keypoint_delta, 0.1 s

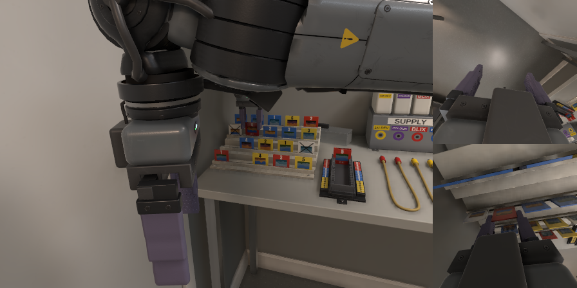R 108 292 989, -1 100 0, 93 1 -38, 50. L -48 176 240, 0 100 0, 2 0 100, 94. Base. Camera 397, -2 34 94, 100 6 0

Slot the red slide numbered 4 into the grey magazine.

R504467499504500498495500501 L500500500
